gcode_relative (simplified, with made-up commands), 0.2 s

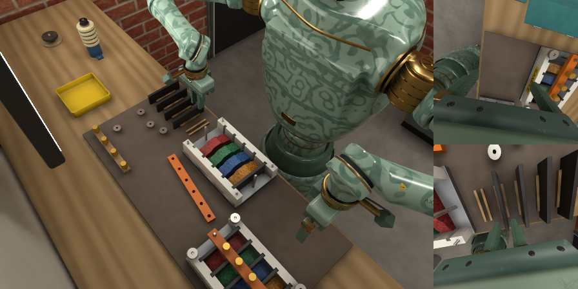R 347 -219 870, 0 0 -100, 1 -100 0, 23. L 403 283 956, 0 0 -100, 100 -1 0, 110. Base. Camera 737 325 1597, -37 -43 -82, -76 65 1

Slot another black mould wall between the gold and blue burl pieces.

T1 G91 G1 X-0.2 Y-0.5 Z-10.3
